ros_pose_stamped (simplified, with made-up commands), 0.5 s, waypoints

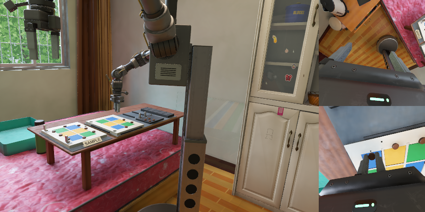R 431 -492 874, -1 1 -100, -82 58 1, 20. L 421 506 1311, 0 0 -100, 0 -100 0, 110. Base. Camera 45 1178 1337, 3 -97 -24, -100 -4 5
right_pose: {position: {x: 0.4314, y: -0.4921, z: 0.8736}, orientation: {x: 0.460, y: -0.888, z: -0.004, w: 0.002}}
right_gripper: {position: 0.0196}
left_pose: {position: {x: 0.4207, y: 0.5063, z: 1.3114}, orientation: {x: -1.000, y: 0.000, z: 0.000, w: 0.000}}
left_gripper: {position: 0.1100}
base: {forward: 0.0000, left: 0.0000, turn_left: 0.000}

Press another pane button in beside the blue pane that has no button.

right_pose: {position: {x: 0.4376, y: -0.4917, z: 0.8549}, orientation: {x: 0.456, y: -0.890, z: 0.000, w: 0.000}}
right_gripper: {position: 0.0000}
left_pose: {position: {x: 0.4203, y: 0.5063, z: 1.3113}, orientation: {x: -1.000, y: 0.000, z: 0.000, w: 0.000}}
base: {forward: 0.0000, left: 0.0000, turn_left: 0.001}
